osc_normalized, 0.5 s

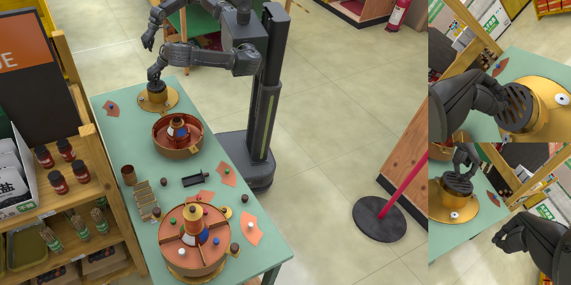R 507 -281 172, 0 0 -100, 80 60 0, 0, tips 8 40 102, 18 39 104, 5 37 58, -8 34 51, -18 33 46. L 501 -44 129, 0 0 -100, -99 -15 0, 6, tips 12 -27 104, 20 -46 105, 5 -46 105, -8 -36 47, -19 -35 43. Base. Camera 453 1388 1170, -13 -66 -74, -98 18 1

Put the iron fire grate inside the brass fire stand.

[0.000, 0.000, 0.000, 0.000, 0.000, 0.000, 1.00, 0.000, 0.000, 0.000, 0.000, 0.000, 0.000, 0.000, 0.000, 0.000, 0.000, 0.000, 0.000, 0.000, 0.000, 0.000, -0.004, -0.004, -0.005, 0.000, 0.000, 0.000, 1.00, 0.000, 0.000, 0.000, 0.000, 0.000, 0.000, 0.000, 0.000, 0.000, 0.000, 0.000, 0.000, 0.000, 0.000, 0.000, 0.000, 0.000, 0.000]
